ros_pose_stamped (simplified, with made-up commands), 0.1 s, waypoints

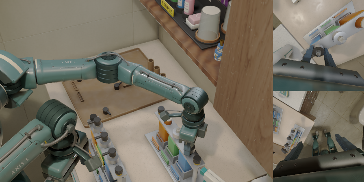R 416 -9 353, 0 0 -100, 0 -100 0, 110. L 602 357 141, 0 0 -100, -1 100 0, 36. Base. Camera 750 -380 1063, -30 67 -67, 92 39 -2
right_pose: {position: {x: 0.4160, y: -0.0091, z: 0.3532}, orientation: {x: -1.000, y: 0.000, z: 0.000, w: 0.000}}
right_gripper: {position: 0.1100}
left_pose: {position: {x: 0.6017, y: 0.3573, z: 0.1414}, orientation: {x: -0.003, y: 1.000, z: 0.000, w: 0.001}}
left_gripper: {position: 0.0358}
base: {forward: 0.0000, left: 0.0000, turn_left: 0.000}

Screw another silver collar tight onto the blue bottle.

right_pose: {position: {x: 0.4163, y: -0.0091, z: 0.3531}, orientation: {x: -1.000, y: 0.000, z: 0.000, w: 0.000}}
left_pose: {position: {x: 0.6036, y: 0.3580, z: 0.1414}, orientation: {x: -0.002, y: 1.000, z: 0.001, w: 0.002}}
left_gripper: {position: 0.0428}
base: {forward: 0.0001, left: 0.0000, turn_left: 0.000}
